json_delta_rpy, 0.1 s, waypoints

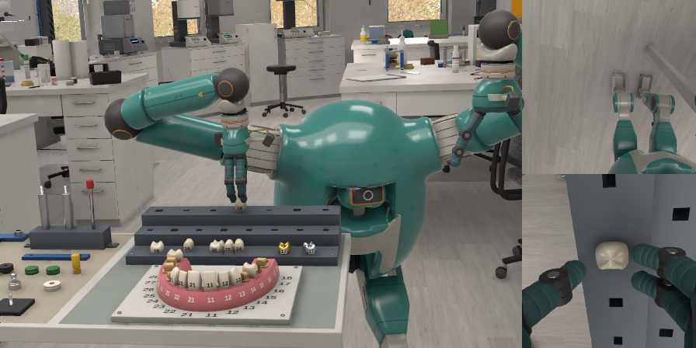R 281 -283 113, -10 2 -99, 98 -18 -10, 34, tips 0 -26 146, 12 25 147, -12 25 147. L 499 199 208, 0 0 -100, 0 -100 0, 126, tips 0 75 145, 12 -74 147, -12 -74 147. Base. Camera 1867 -270 510, -97 2 -22, 3 100 -4

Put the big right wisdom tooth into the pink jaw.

{"right": {"position": {"x": 0.4, "y": -1.4, "z": -17.9}, "rotation": {"roll": 0.2, "pitch": 0.2, "yaw": -0.4}, "thumb": {"thumb_x": 0.0, "thumb_y": -0.3, "thumb_z": 0.0}, "index": {"index_x": 0.0, "index_y": 0.1, "index_z": -0.1}, "middle": {"middle_x": 0.0, "middle_y": -0.4, "middle_z": -0.1}}, "left": {"position": {"x": 0.9, "y": 0.1, "z": 0.2}, "rotation": {"roll": 0.1, "pitch": 0.0, "yaw": 0.1}}, "base": {"forward": 0.1, "left": -0.2, "turn_left": 0.0}}
